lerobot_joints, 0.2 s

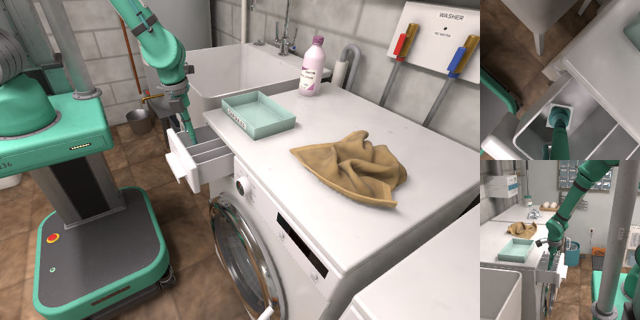R joints -65 7 36 108 -7 23 95, 261 419 756, 8 15 -99, 57 80 17, 40. Torso joints 501. Camera 874 220 1237, -67 39 -63, 49 87 1
{"j1.pos": -64.5, "j2.pos": 6.7, "j3.pos": 35.5, "j4.pos": 107.7, "j5.pos": -6.7, "j6.pos": 23.5, "j7.pos": 94.8, "grip.pos": 100, "t1.pos": 501.1}

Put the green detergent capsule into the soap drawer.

{"j1.pos": -64.6, "j2.pos": 6.6, "j3.pos": 35.6, "j4.pos": 107.8, "j5.pos": -6.7, "j6.pos": 23.3, "j7.pos": 94.8, "grip.pos": 100, "t1.pos": 501.0}
